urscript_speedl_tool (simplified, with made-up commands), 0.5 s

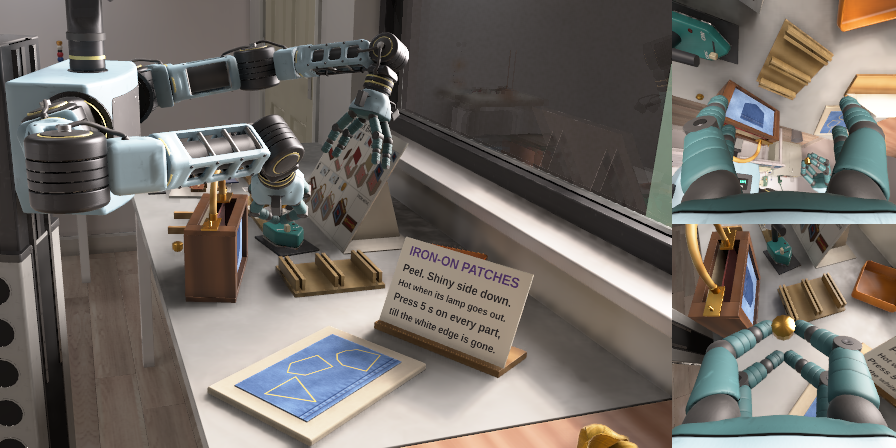R -82 391 1246, 0 67 74, 100 0 1, 18, tips 19 -17 131, 19 16 131, -19 7 128, -19 -7 128. L 53 361 1540, -28 91 -31, 75 0 -66, 112, tips 19 66 131, 19 -66 131, -19 -66 131, -19 66 131. Base. Camera 603, 1 32 95, 100 -3 0

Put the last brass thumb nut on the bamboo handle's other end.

right: speedl(in_tool([0.001, 0.001, 0.001, 0.00, 0.00, 0.00]), a=5)
right: rq_move(249)
right: set_thumb([0.000, 0.004, 0.000])
right: set_index([0.000, -0.004, -0.002])
right: set_middle([0.000, -0.006, -0.003])
right: set_ring([0.000, 0.006, -0.003])
left: speedl(in_tool([0.001, -0.001, 0.001, 0.00, 0.00, 0.00]), a=5)
left: rq_move(0)
left: set_thumb([0.000, 0.000, 0.000])
left: set_index([0.000, 0.000, 0.000])
left: set_middle([0.000, 0.000, 0.000])
left: set_ring([0.000, 0.000, 0.000])
set_base([-0.225, 0.108, -0.004])
